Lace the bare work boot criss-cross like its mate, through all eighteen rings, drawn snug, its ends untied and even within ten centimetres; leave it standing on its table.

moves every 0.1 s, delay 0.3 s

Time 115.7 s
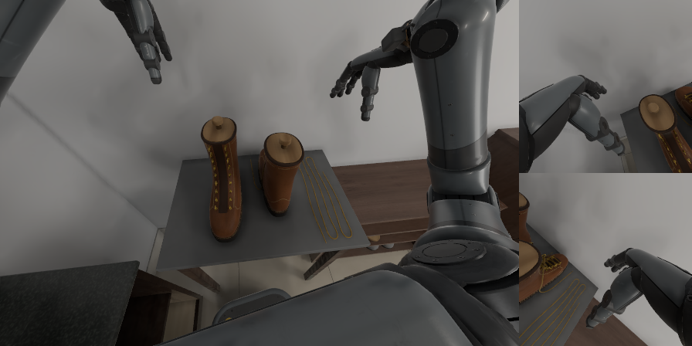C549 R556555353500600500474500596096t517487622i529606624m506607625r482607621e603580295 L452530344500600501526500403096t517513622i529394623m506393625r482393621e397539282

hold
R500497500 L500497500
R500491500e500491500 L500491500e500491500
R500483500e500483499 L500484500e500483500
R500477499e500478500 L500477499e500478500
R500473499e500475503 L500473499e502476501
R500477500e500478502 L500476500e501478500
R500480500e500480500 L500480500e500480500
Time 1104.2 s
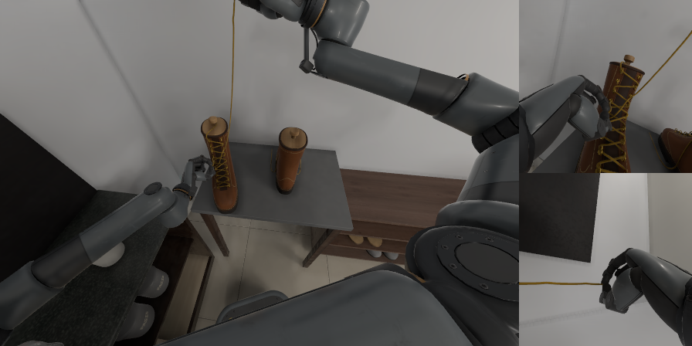C549 R488506366414500551457448426000t517540608i524550609m506545565r487542558e603541303 L455620361564542565555534424000t517462608i524449610m506455565r487458558e385591243

R500498500
hold
hold
hold
hold
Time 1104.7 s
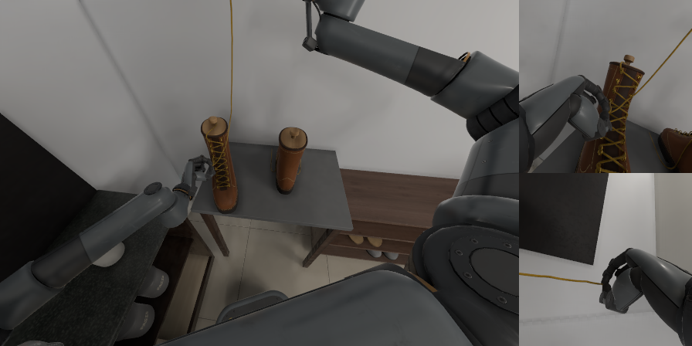C549 R487501368413502550455454423000t517540608i524550609m506545565r487542558e598537306 L455620361564542565555534424000t517462608i524449610m506455565r487458558e385591243

R501499500
R500497500
R500496500
R500496499
R500496499
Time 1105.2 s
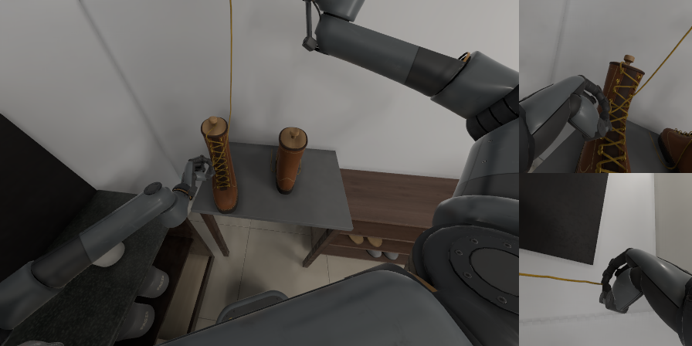C549 R487501368413502550455454423000t517540608i524550609m506545565r487542558e598537306 L455620361564542565555534424000t517462608i524449610m506455565r487458558e385591243

R500496499
R499496500
R499496500
R500496500
R500496500
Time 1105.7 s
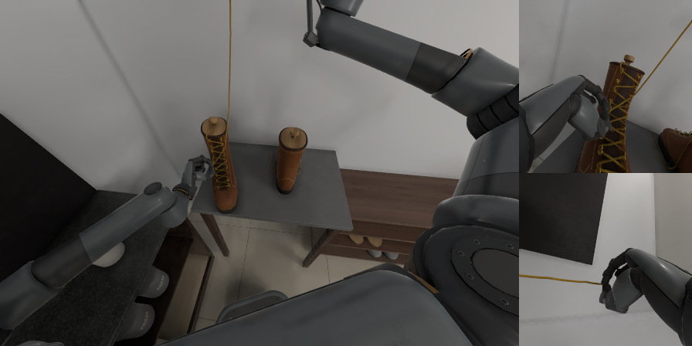C549 R487499368413502550455454423000t517540608i524550609m506545565r487542558e598536306 L455620361564542565555534424000t517462608i524449610m506455565r487458558e385591243

R500496499
R500497499
R500500500
hold
hold
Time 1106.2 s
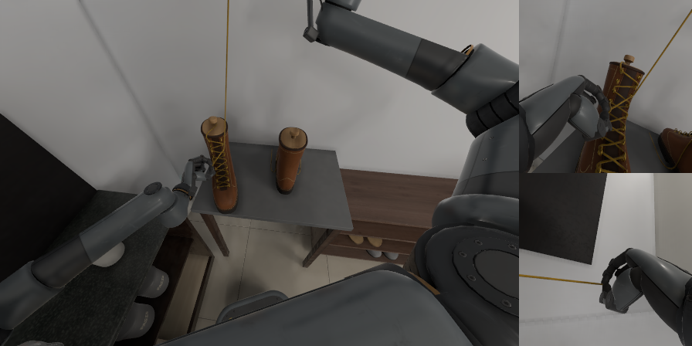C549 R487497368413502550455454423000t517540608i524550609m506545565r487542558e597535307 L455620361564542565555534424000t517462608i524449610m506455565r487458558e385591243

R500500499
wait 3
R499497499500499499500 L501499500501498500500
R498494498 L503498500503494501500
R498492497500499499500 L505496499505490502500
R499492497 L506494499506486503500
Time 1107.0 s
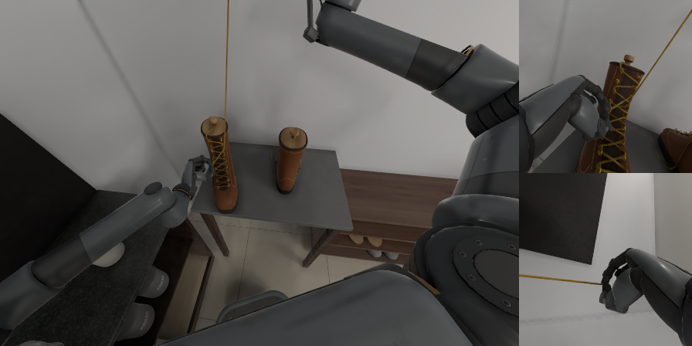C549 R487497368413502550455454423000t517540608i524550609m506545565r487542558e597535307 L455620361564542565555534424000t517462608i524449610m506455565r487458558e385591243

R500494497 L507493499507484503500
R500496498 L508493500508483503500
R500493499500500499500 L508492502509483503500
R500489500 L509492504508483503500
R500486500 L509492506508484503500t500498499i500502498m500501503r500501502
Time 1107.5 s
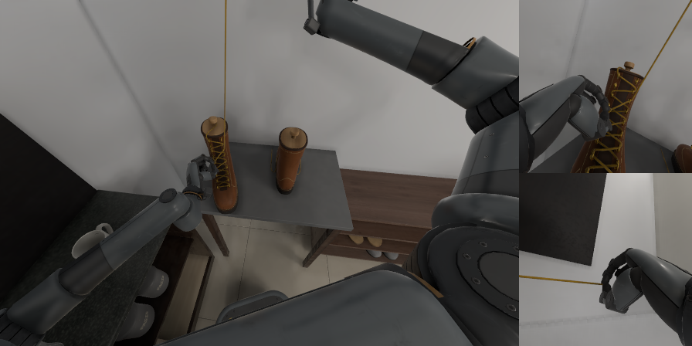C549 R486494367412503548456455423000t517540608i524550609m506545565r487542558e596533307 L457618362548537579567543439000t517462608i524449610m506455565r487458558e392602242

R500486501 L509492508508485502500t500502500i500495499m500500506r500501505
R500490500 L509492508507487502500t500505500i501491499m500500506r500502507
L508493506505490502500t500506500i501491500m500500506r500501506
L504496504503494501500m500500505r500500504
R500499499 L502498500501497500500i500498500m500501504r500500502
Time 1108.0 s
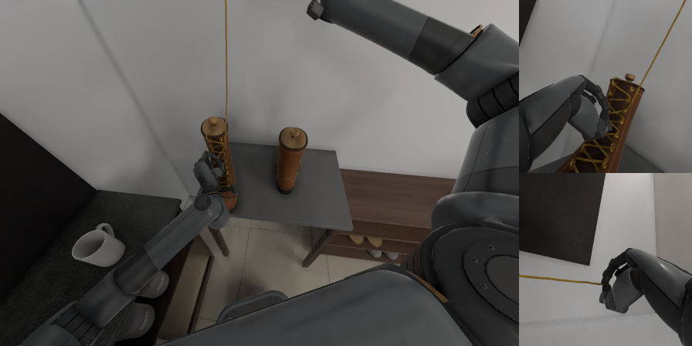C549 R486488367412504548455455423000t517540608i524550609m506545565r487542558e594531308 L460613365520526595579553469000t517462608i524448609m506456567r487459560e410613246

R499497499 L500499494
R499494499499500499500 L500498488
R500489500 L496497482
R500485500 L492497477
R500487500 L488498476
